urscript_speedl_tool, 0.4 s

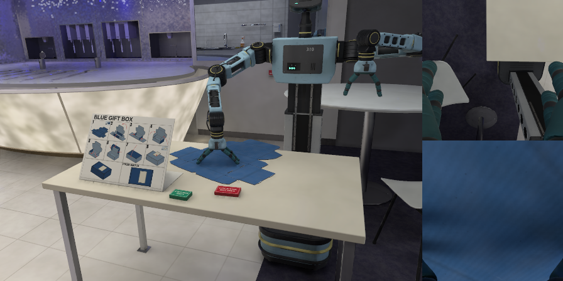R 10 614 1484, 0 100 0, 99 0 -10, 112, tips 19 -95 113, 19 93 114, -19 93 114, -19 -93 114. L 629 280 1408, 0 100 0, -94 0 35, 112, tips 19 66 131, 19 -66 131, -19 -66 131, -19 66 131. Base. Camera 612, -1 32 95, 100 4 0

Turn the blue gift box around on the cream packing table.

speedl(in_tool([0.055, 0.047, 0.001, -0.01, 0.00, 0.64]), a=5) # right
rq_move(0) # right
set_thumb([0.000, 0.000, -0.003]) # right
set_index([0.000, 0.001, -0.005]) # right
set_middle([0.000, 0.002, -0.006]) # right
set_ring([0.000, -0.001, -0.002]) # right
speedl(in_tool([0.000, 0.000, 0.000, 0.00, 0.00, 0.00]), a=5) # left
rq_move(0) # left
set_thumb([0.000, 0.000, 0.000]) # left
set_index([0.000, 0.000, 0.000]) # left
set_middle([0.000, 0.000, 0.000]) # left
set_ring([0.000, 0.000, 0.000]) # left
set_base([0.000, 0.000, 0.000])
